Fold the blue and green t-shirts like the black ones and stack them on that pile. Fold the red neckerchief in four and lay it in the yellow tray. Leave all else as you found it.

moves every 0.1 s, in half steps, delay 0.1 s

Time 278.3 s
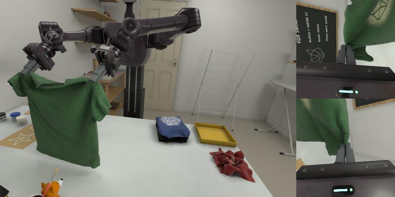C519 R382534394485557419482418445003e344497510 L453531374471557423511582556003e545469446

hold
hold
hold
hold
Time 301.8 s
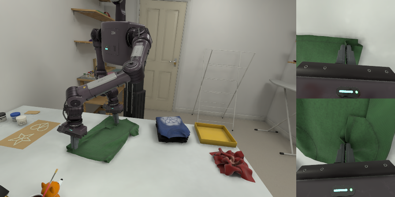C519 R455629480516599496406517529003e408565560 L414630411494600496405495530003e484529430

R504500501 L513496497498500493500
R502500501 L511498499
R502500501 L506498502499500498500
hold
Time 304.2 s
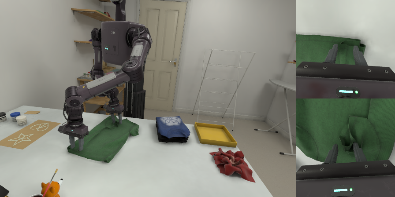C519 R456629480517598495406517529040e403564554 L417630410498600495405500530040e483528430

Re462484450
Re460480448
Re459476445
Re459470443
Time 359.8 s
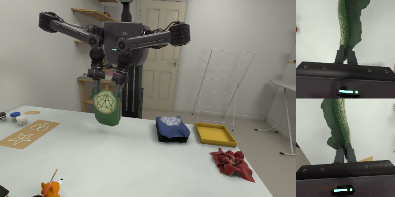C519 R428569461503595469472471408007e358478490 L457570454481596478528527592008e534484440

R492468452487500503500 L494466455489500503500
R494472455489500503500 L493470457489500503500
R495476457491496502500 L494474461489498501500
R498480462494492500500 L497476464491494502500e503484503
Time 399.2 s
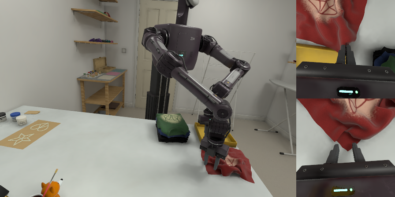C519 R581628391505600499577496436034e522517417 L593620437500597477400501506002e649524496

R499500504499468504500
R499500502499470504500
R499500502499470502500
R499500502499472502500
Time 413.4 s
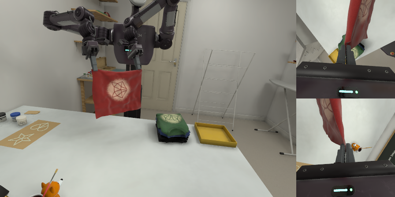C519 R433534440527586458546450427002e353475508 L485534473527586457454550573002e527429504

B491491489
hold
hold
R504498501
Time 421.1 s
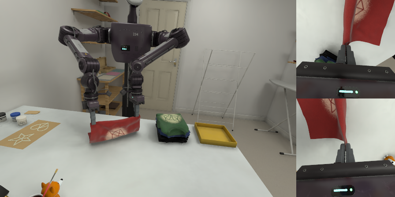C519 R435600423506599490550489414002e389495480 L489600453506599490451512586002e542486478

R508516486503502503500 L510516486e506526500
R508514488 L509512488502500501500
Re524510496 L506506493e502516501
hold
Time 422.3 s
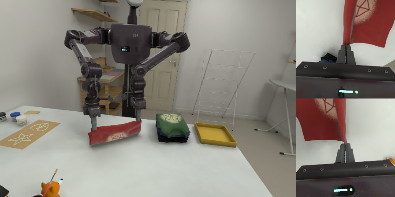C519 R437605418504600492549491413002e396500478 L491605449504600492451509587002e544492478

hold
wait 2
R499500504 L499498504
R497502510502500501500 L497502510501498502500
R494506515504500501500 L494506515503500503500
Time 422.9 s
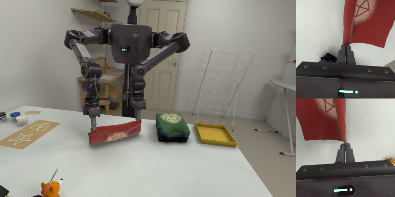C519 R437605418504600492549491413002e396500478 L491605449504600492451509587002e543492478

R493510519503500503500 L493510517504500501500
R490512520503500503500 L491512518504500501500
R490512522503500503500 L490514522503500503500
R489514524506500502500 L491514525503500503500
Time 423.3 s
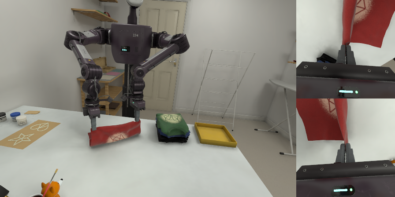C519 R436607422503600495549494413002e396501478 L489607452503600495451506587002e543494478

R491516526506498502500 L491516525505500504500
R489518526505500504500 L489518526505500504500
R488518528505500504500 L489520526505500504500
R488520528505500504500 L488520528507500504500
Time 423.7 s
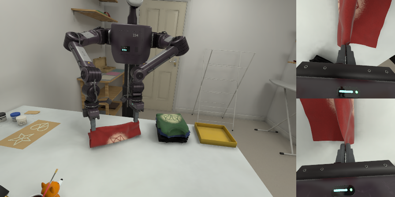C519 R433611427501600499549499413002e395503479 L487611457500600499451501587002e543497478

R486522529507500504500 L488520528507500504500
R486522529507500504500 L488522528505500504500e486514498
R488522528505500504500e511508499 L488524528505500504500e487516501
R488522528505500504500 L488522528507500504500
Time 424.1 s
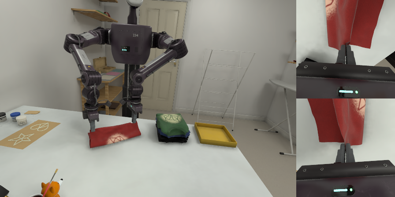C519 R430616432498600504550505413002e394505479 L484616463498600504451496587002e542500478

R488522528505500504500 L488522528507500504500
R488522528507500504500 L487522525505500504500
R489520526507500504500 L489522526505500504500
R489518524505500504500 L489520524505500504500
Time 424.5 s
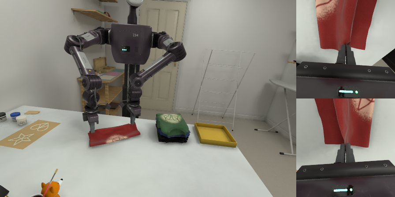C519 R428621438495599509549510414002e395507480 L481621469495599509451490586002e540505479

R489518526503500503500 L489518524505500504500
R489516524503500503500 L490516522503500503500
R490514520503500503500 L492514521503500503500
R493514519503500503500 L493514517503500503500
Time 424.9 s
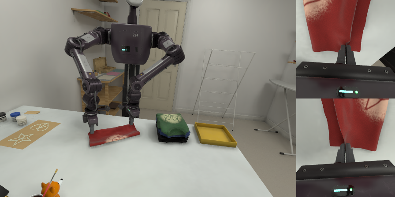C519 R425626443493599512549514414002e395510481 L479626473493599512451486586002e539509480

R495512517504500501500 L494512515504500501500
R496508515504500501500 L494510515
R495504509 L495504509502500501500
hold
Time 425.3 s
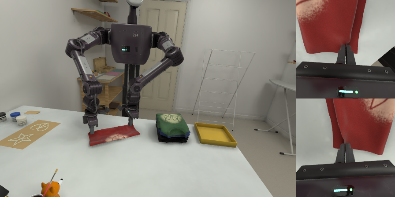C519 R424629446491598515549517414002e395512481 L477629477492599515451483586002e538512480

hold
hold
hold
R498498506500500500510 L500498506500500500511
R495496509500500500523 L497498510500500500523
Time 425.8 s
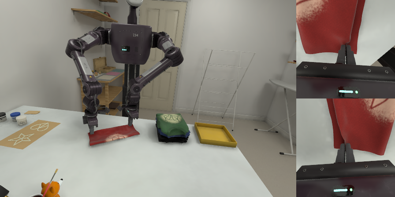C519 R424629446491598515549518414002e395512481 L477629477491598515451482585002e538512480

R495496511 L495498511
R495498511500500500535 L495498511499500502530
R495498511 L495498511
R497496512500500500532 L497498510498500499514
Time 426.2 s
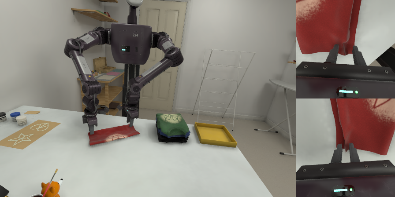C519 R422629449491598515549518414032e393511482 L476629479491598515451482585037e538512481

R497496512 L495498511e488496497
R495498511 L495498511
R495498511 L495498511
R495498511 L497498510
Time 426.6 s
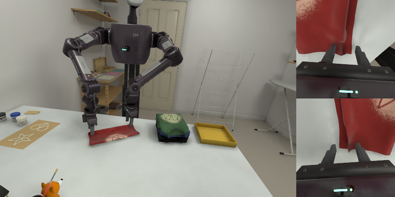C519 R421629451491598515549518414050e390511482 L475629481491599515451483586050e537512480

L498498506
hold
L501500502
hold
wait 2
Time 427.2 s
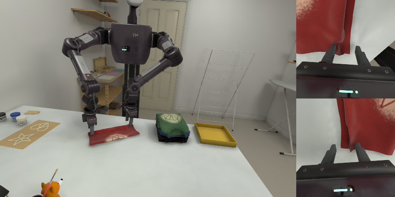C519 R421629451491598515549518414050e390510482 L474629482491599515451483586050e537512480

R502498501496500499480 L502498499498500499480
R503498497494500498500 L505498495497500497500
R504498495495500496500 L506500493495500496500
R505500495495500496500 L504500493493500496500
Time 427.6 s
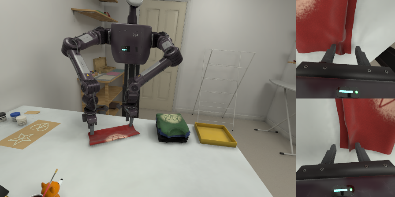C519 R421629450493599512549514414049e388510483 L475629480493599512451486586038e537512480

R505500495493500496500 L506500493493500496500
R505500495493500496500 L506500493495500496500
R504500493495500496500 L506502491495500496500
R506502493495500496500 L507502489492500498500
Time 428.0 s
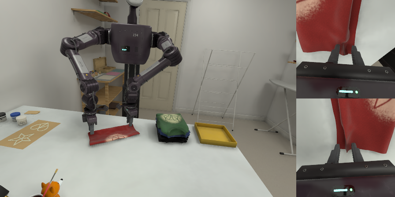C519 R422629448496600508549509413030e387510483 L476629478496600508451491586030e536512480

R507502489493500496500 L507502489492500498500
R509502488492500498500 L509502490495500496500
R509504488494500498500 L509504488495500496500
R509506488495500496500 L507506489495500496500
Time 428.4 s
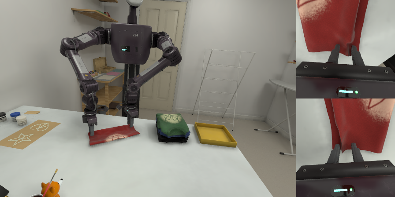C519 R424630446498600503549504413030e386511484 L478630476498600504450496587030e535512480

R506506491495500496500 L506508493495500496500
R504508495 L503510497494500498500
R502512499498500499500 L502512501
R502514501 L501514502
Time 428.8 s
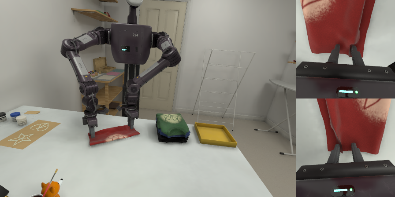C519 R425633444500600501549501413030e387513484 L479633474499600500450500587030e534513480

R502508501498500499500 L501510502
hold
R499502502
hold
L501502502500500500504
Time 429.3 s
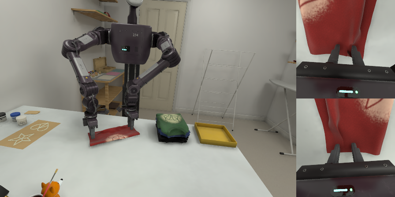C519 R425633444500600500549500413030e388513484 L479633474499600500450500587030e534514480

R499500504
R498500506 L500502506500500500508
R498500508 L498502508
R495500509 L498502508500500500504
R495500509
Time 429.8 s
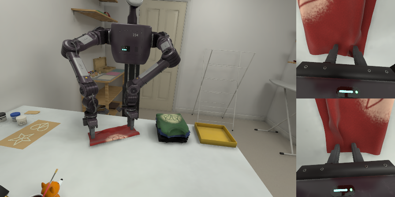C519 R425633444500600500549500413030e387513484 L478633475500600500450500587042e534514480

R498500508 L500502506500500500504
R498500508 L500502508
R498500508 L498502508500500500504
R498500508 L498502508
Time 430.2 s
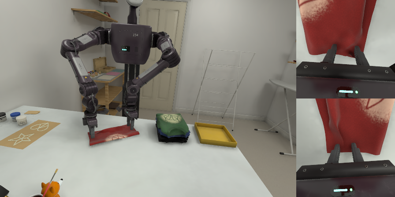C519 R424633445500600500549500413030e386513485 L478633476500600500450500587049e533514480

R495500509 L500502508500500500505
R495500509 L500502508
R496500507 L498502508500500500504
R498500508 L498502508
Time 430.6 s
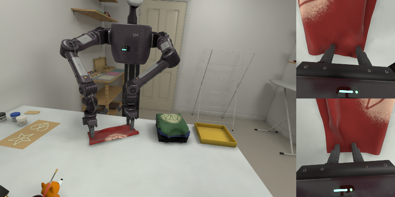C519 R424633446500600500549500413030e384513485 L477633477500600500451500587058e533514480

R498500508 L500502508
L500502506
R499500504
R499500504
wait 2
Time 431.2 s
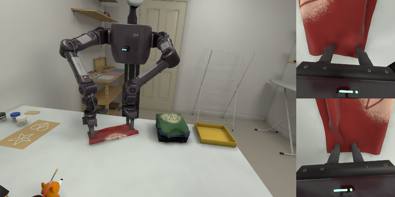C519 R423633447500600500549500413030e384513485 L477633477500600500451500587058e533514480

R499500504504500501500
R499502504505500504504
R501502504503500503500
R498502506502500501508
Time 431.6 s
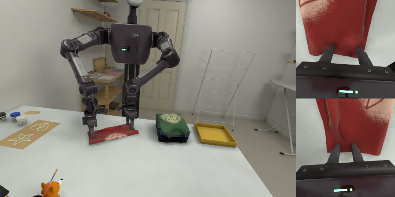C519 R423633447498600502549503413030e386513485 L477633477500600500451500587058e533514480

R498502508
R497502510500500500511
R498502508
R498502506500500500504
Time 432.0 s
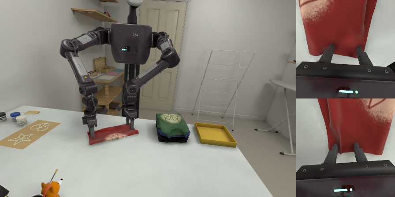C519 R423633448499600502549502413041e385513485 L477633477500600500451500587058e533514480

R498502508
R498502508500500500504
R496502507
R498502508500500500503
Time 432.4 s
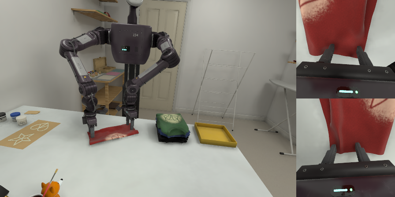C519 R422633448499600501549501413049e383513485 L477633477500600500451500587058e533514480

R497502510
R496502507500500500504
R496502507
R498502508500500500504
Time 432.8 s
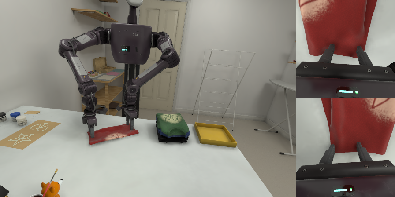C519 R422633449500600500549500413056e382512486 L477633477500600500451500587058e533514480

R498502508
R498502508
hold
hold
